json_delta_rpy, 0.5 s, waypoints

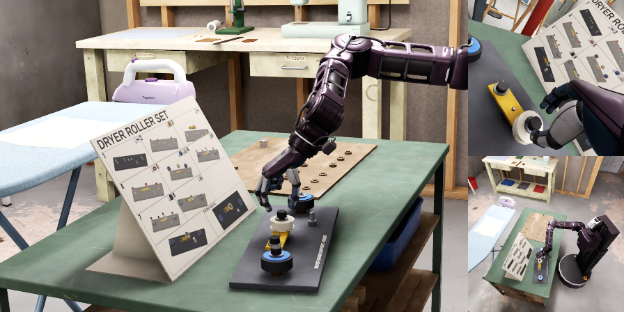R 571 0 84, 0 0 -100, 100 0 0, 34, tips 12 16 104, 20 63 106, 5 63 105, -8 34 55, -18 33 50. Base. Camera 784 1484 609, -8 -96 -27, -99 10 -5

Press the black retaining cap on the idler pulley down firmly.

{"arm": {"position": {"x": 23.0, "y": -2.1, "z": -3.4}, "rotation": {"roll": -0.1, "pitch": 0.1, "yaw": 0.0}, "grip": 0.42, "thumb": {"thumb_x": -0.1, "thumb_y": 0.4, "thumb_z": 0.0}, "index": {"index_x": -0.3, "index_y": 0.4, "index_z": 0.0}, "middle": {"middle_x": 0.0, "middle_y": -0.1, "middle_z": 0.0}, "ring": {"ring_x": 0.0, "ring_y": -0.2, "ring_z": -0.5}, "little": {"little_x": 0.6, "little_y": -0.6, "little_z": 0.7}}, "base": {"forward": 0.1, "left": 0.1, "turn_left": 0.0}}
